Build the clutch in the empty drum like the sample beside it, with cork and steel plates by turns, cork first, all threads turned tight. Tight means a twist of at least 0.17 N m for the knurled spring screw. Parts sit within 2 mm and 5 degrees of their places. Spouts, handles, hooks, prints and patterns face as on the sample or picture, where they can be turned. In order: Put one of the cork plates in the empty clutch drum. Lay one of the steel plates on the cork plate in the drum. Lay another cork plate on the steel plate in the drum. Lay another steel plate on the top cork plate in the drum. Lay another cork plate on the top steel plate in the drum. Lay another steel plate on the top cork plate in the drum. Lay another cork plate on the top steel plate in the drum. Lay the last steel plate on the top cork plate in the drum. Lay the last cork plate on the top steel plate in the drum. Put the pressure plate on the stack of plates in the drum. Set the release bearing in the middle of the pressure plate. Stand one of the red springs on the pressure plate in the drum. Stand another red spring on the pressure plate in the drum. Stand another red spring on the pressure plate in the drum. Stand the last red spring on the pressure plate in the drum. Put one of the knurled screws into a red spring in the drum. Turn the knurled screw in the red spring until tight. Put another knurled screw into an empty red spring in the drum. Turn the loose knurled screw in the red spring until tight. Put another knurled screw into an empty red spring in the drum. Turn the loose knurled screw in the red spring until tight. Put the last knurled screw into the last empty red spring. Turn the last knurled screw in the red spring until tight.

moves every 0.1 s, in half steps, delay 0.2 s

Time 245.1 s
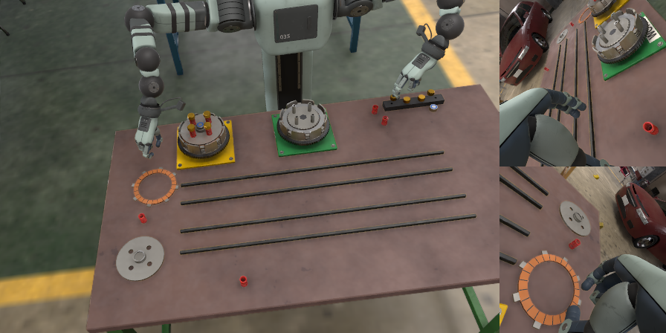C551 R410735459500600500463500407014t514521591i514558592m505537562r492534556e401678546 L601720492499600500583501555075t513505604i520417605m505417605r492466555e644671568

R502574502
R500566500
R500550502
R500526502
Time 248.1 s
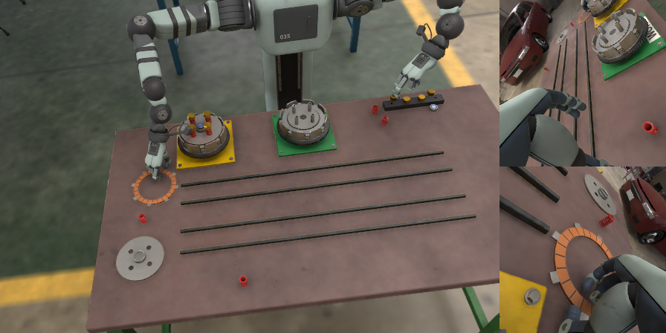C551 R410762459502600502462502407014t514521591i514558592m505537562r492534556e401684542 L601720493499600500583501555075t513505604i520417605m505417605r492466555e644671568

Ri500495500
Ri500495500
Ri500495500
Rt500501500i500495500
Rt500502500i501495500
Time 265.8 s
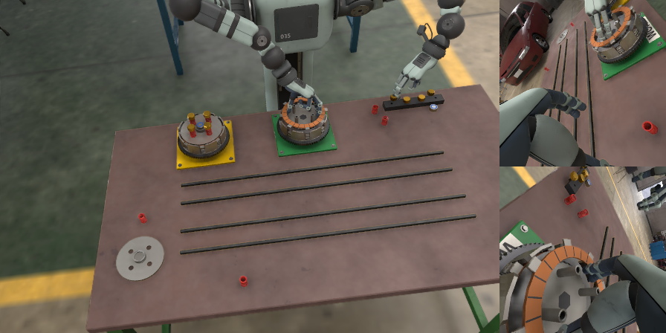C551 R524738495493597476598503480080t510496605i519591604m502590605r492534555e445650516 L601720493499600500583501555075t513505604i520417605m505417605r492466555e644671568

hold
R498500504
hold
Rt503498499i501497501m503497500
Ri501494502m503494501
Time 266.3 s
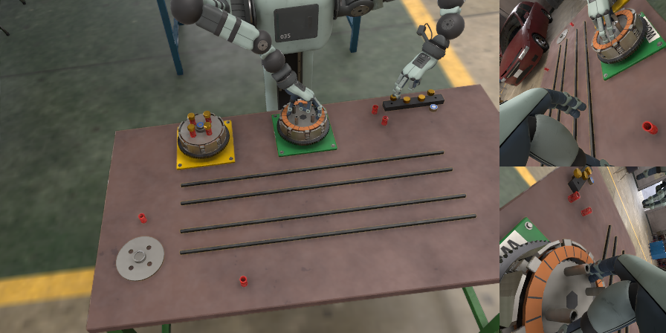C551 R524741495493597476598502480080t510496605i519591604m502590605r492534555e446651514 L601720493499600500583501555075t513505604i520417605m505417605r492466555e644671568

Rt503498499m503494500
Rt503498500i500496500m501495500
hold
Rm500498500
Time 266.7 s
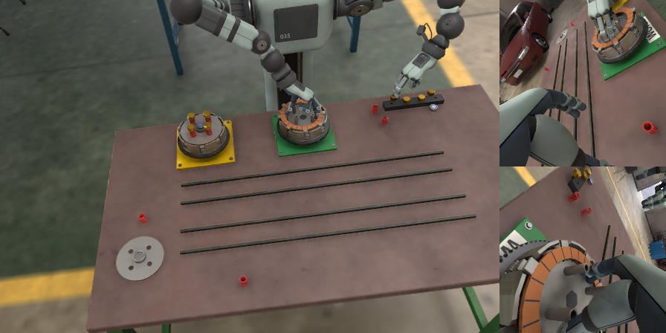C551 R524740495493597476598502480079t511492603i519584606m505583605r492534555e446651514 L601720493499600500583501555075t513505604i520417605m505417605r492466555e644671568

Ri501499499
Ri501500499
Ri501500499
Rt501507501i501503499m500497500
Rt501517503i500498500m500492500r500500498
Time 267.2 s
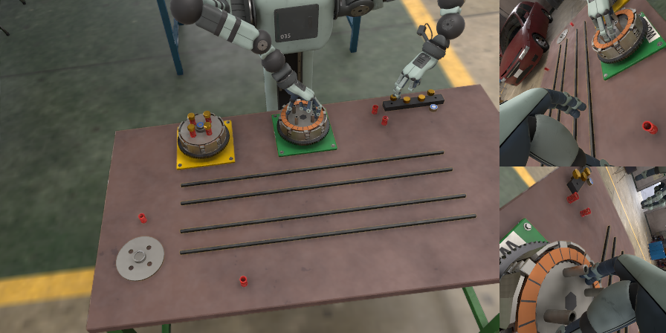C551 R524740495494597476598502480077t512492604i519582606m505582605r492534555e446651514 L601720493499600500583501555075t513505604i520417605m505417605r492466555e644671568

Rt501525503i500493502m500488500
Rt501524502i500492502m500490500r500500497
Rt502521499i500491501m500492499
R502504502500500502500t503513498i500493500m500497499r500500498
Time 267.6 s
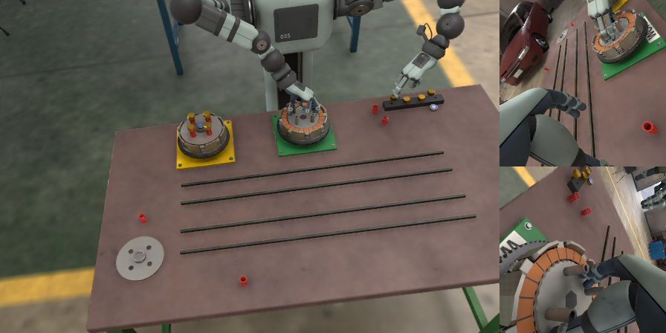C551 R524740495494597476598502480059t511505606i519581607m505572605r492534553e446651514 L601720493499600499583501555075t513505604i520417605m505417605r492466555e644671568

Rt503505499i501497500m500501500r500500498
Rt503496500i501502499m500505501r500500498
R502502504t503495501i501507499m500505501r500500498
R500482504t503494500m500506500r499500500
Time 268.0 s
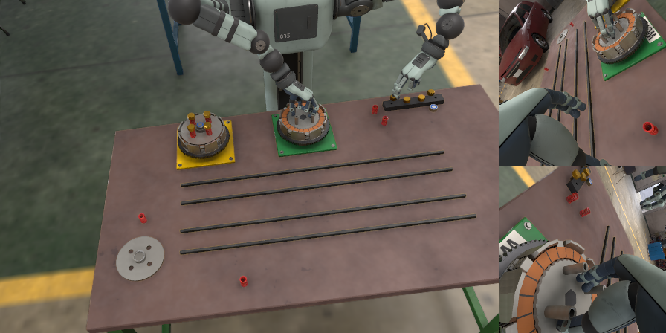C551 R524740495494597476598501480048t510511605i519574608m505569605r492534550e445652514 L601720493499600500583501555075t513505604i520417605m505417605r492466555e644671568

R498460502t502491499i501505498m500508500r500500503
R482446489500506500500t501489499i501504498m500510500r500499505
R459448474500514498500i501504498r500500505
R432466457502522498500i501505498
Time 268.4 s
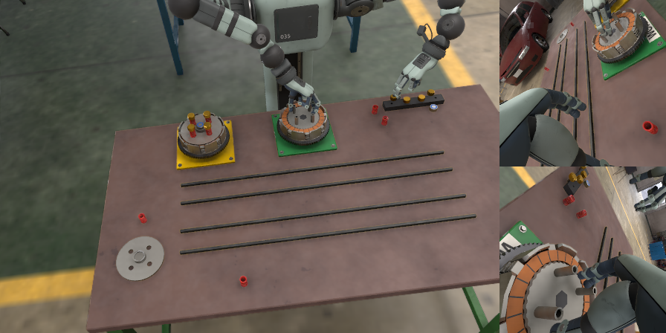C551 R523734495493597476598502480062t512503605i519579607m505577605r492534552e445649517 L601720493499600500583501555075t513505604i520417605m505417605r492466555e644671568

R414484446504526496500i500504498
R408494442504528494500i500504498e429534525
R408498442504528494500i500504498e435538525
R410502444504526496500i500504498e447532524
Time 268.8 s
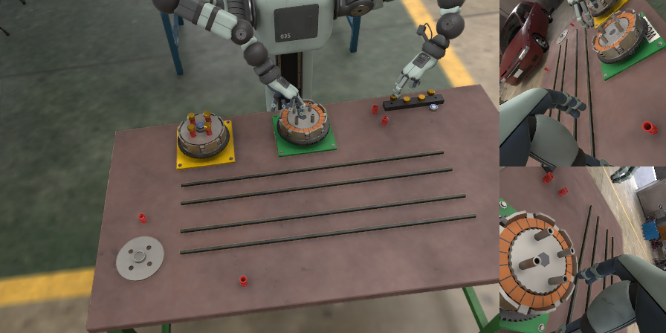C551 R508728485492598480593500464072t512496605i520580607m505582605r491534556e432649524 L601720493499600500583501555075t513505604i520417605m505417605r492466555e644671568

R410500444502526496500i500503498e455530522
R410502444502528496500i500503498e463528520
R410504444504528496500i501503498e471526515
R410504442504528496500i501504498e476524511
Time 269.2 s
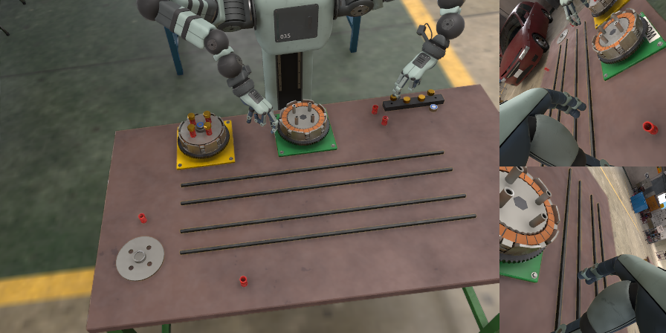C551 R489728472492598484584498446072t512496605i519580607m505582605r491534556e419656530 L601720493499600499583501555075t513505604i520417605m505417605r492466555e644671568

R410506442504528496500
R412508444504528496500i500504498
R412508444502526496500
R410510444502526496500i500503498
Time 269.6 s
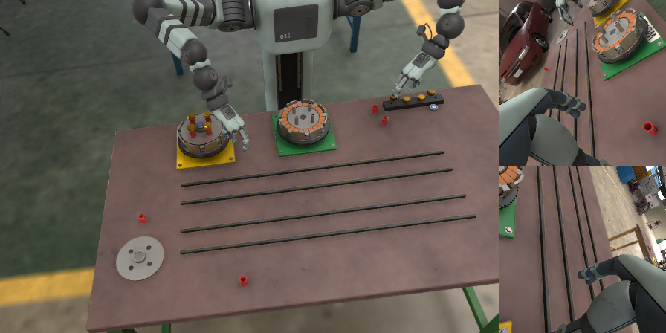C551 R467730458493599490569498427072t512496605i520580607m505582605r491534556e413662533 L601720493499600500583501555075t513505604i520417605m505417605r492466555e644671568

R410512442504528496500i500503498
R410514444504528496500i500503498
R412514444502528496500i500504498
R412516444502528496500
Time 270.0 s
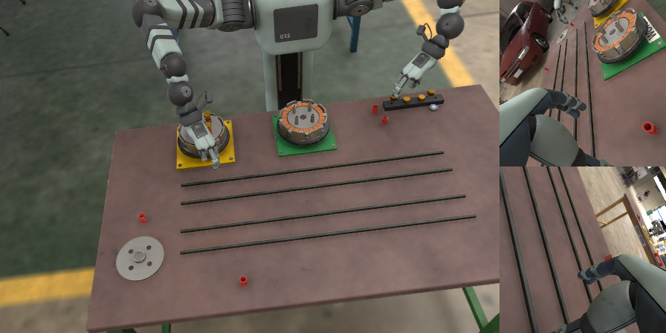C551 R450732446495600494554498416072t512496605i519579607m505582605r491534556e413665532 L601720493499600500583501555075t513505604i520417605m505417605r492466555e644671568

R412520444502528496500i501504498
R414524444502526496500
R416528446502526496500
R426534455502522498500i500503498
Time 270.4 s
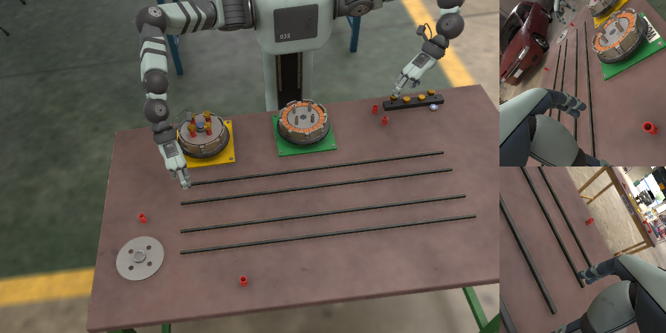C551 R431737434497600498536499407072t512496605i520580607m505582605r491534556e415668526 L601720493499600499583501555075t513505604i520417605m505417605r492466555e644671568

R442536463502518498500i500503498
R461536476500512498500i500503498
R479532487498508500500i500504498
R490518498i500504498
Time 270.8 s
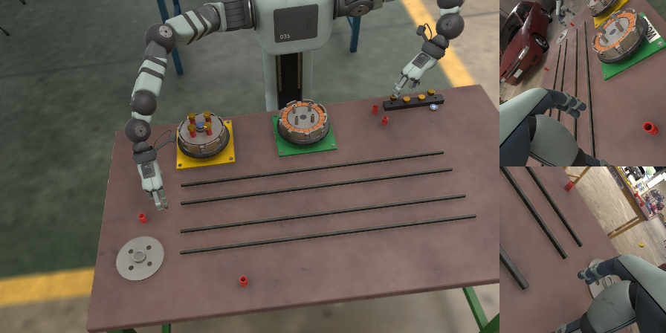C551 R416745424500600500522500402072t512496605i520579607m505583605r491534556e422676516 L601720493499600500583501555075t513505604i520417605m505417605r492466555e644671568

R498504502
R500498502500500500500
hold
hold
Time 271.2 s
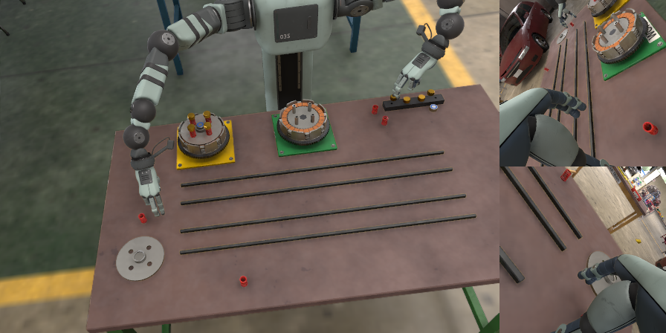C551 R414748423500600500519500402072t512496605i519580607m505583605r491534556e423680514 L601720493499600500583501555075t513505604i520417605m505417605r492466555e644671568

Ri501503498
Ri501503498
R502498504i501503498
R502498506i500504498
Ri500504498
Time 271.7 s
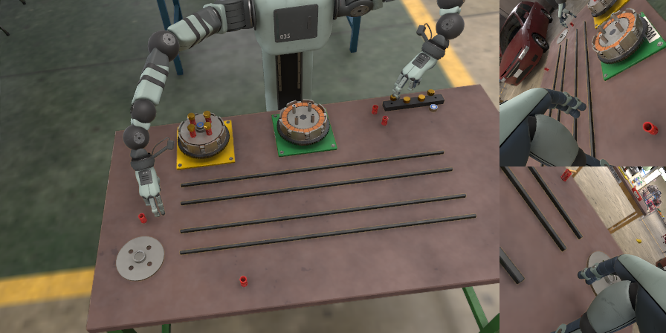C551 R414748423500600500519500402072t512496605i520579607m505583605r491534556e423681514 L601720493499600500583501555075t513505604i520417605m505417605r492466555e644671568

Ri500504498
hold
Ri500503498
Ri500503498 B503499500
Ri500503498 B511495500
Ri501504498 B523490500
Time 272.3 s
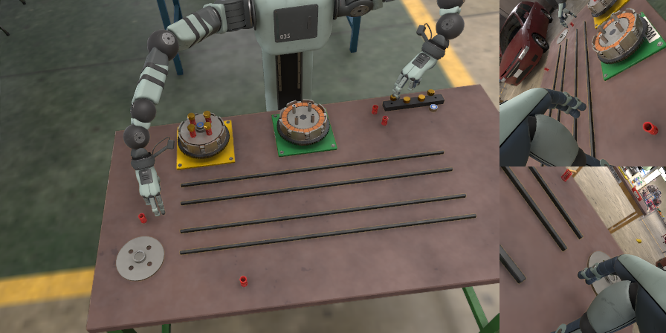C551 R415748423500600500519500402072t512496605i520580607m505583605r491534556e423680514 L601720493499600500583501555075t513505604i520417605m505417605r492466555e644671568

Ri501504498 B534486500
B543483500
B547481500
B548481500
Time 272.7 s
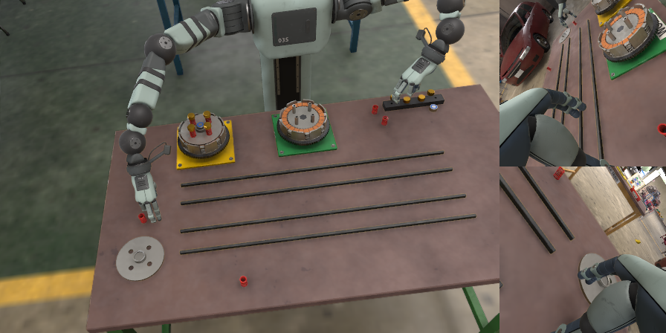C551 R412748415500600500519500402072t512496605i520580607m505583605r491534556e420681504 L598719484499600499583501555075t513505604i520417605m505417605r492466555e641671559

Ri500503498 B544482500
Ri500503498 B537484500
Ri500503498 B529488500
Ri500504498 B518493500
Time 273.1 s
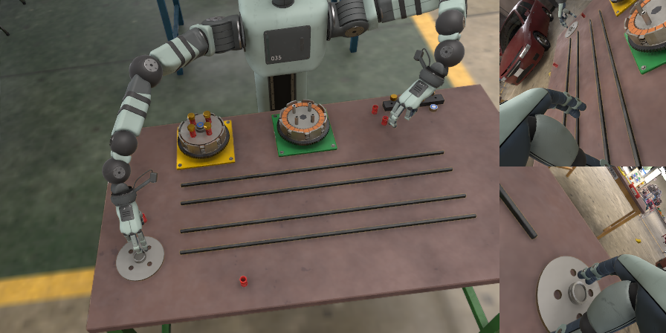C551 R405749392500600500519500402072t512496605i520580607m505583605r491534556e413680484 L591720462499600500583501555075t513505604i520417605m505417605r492466555e635671538

Ri500504498
Ri500504498
hold
hold
